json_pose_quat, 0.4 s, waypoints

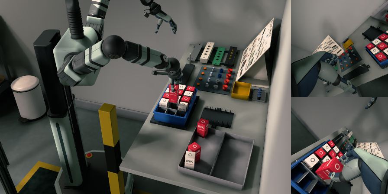R 527 -78 190, -1 0 -100, 25 97 -1, 23, tips 12 15 105, 12 62 105, 6 37 53, -9 36 47. L 469 227 344, 0 0 -100, -100 0 0, 81, tips 13 10 103, 18 -89 104, 3 -89 105, -11 -90 102. Base. Camera 543 -1395 1076, -10 81 -58, 99 10 -3
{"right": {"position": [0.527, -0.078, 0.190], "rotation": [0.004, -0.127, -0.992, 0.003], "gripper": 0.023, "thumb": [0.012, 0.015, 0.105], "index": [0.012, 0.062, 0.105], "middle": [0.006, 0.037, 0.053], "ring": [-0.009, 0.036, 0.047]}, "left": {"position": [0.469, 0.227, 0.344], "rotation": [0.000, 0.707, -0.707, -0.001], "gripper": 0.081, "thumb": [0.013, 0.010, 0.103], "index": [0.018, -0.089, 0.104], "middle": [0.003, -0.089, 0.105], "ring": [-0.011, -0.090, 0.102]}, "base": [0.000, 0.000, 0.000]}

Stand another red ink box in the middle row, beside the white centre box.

{"right": {"position": [0.529, -0.063, 0.158], "rotation": [0.004, -0.131, -0.991, 0.003], "gripper": 0.007, "thumb": [0.013, 0.029, 0.102], "index": [0.014, 0.050, 0.103], "ring": [-0.009, 0.036, 0.048]}}
